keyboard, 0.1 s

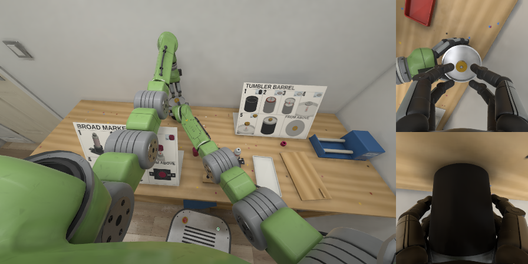R -130 605 640, -25 58 77, -95 0 -31, 107, tips 18 -62 148, 18 61 148, -18 60 149, -18 -61 149. L -131 484 643, 0 100 1, -31 0 95, 29, tips 18 23 147, 18 -22 147, -18 -23 147, -18 22 147. Base. Camera 666, 0 80 60, 100 0 0

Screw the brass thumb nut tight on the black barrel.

R> d2 r4 s6 z4 thumb 0 -3 0 index 0 3 0 middle 0 3 0 ring 0 -3 0 L> r6 z2
